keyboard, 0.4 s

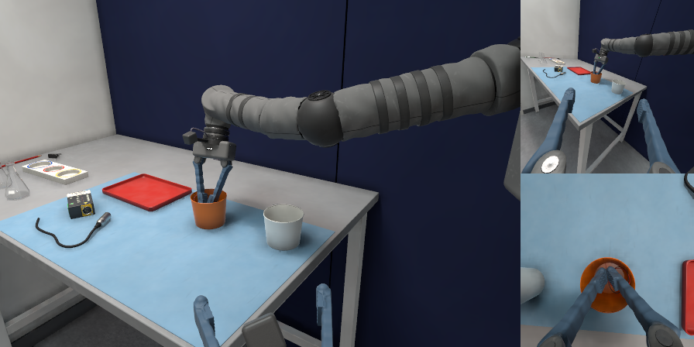R -138 412 857, -15 93 -34, -91 1 41, 0. L 0 297 352, -11 7 99, 99 -2 11, 124. Camera 464, 0 36 93, 100 1 0

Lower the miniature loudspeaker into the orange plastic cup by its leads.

R> f1
